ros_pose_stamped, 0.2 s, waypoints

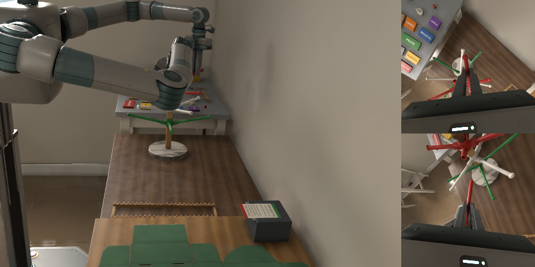R 480 206 334, -29 36 -89, 75 -48 -45, 11. L 651 424 397, 0 -1 -100, 73 -69 0, 11. Base. Camera 439 -1296 803, 14 92 -38, 99 -12 8
right_pose: {position: {x: 0.4804, y: 0.2061, z: 0.3340}, orientation: {x: -0.860, y: -0.451, z: 0.049, w: 0.234}}
right_gripper: {position: 0.0107}
left_pose: {position: {x: 0.6513, y: 0.4236, z: 0.3968}, orientation: {x: 0.919, y: 0.395, z: -0.001, w: 0.003}}
left_gripper: {position: 0.0107}
base: {forward: 0.0000, left: 0.0000, turn_left: 0.000}

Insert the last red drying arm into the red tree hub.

right_pose: {position: {x: 0.4684, y: 0.2513, z: 0.3531}, orientation: {x: -0.867, y: -0.426, z: 0.057, w: 0.251}}
right_gripper: {position: 0.0000}
left_pose: {position: {x: 0.6318, y: 0.4888, z: 0.3815}, orientation: {x: 0.879, y: 0.477, z: 0.006, w: -0.002}}
left_gripper: {position: 0.0000}
base: {forward: -0.0001, left: -0.0001, turn_left: 0.000}
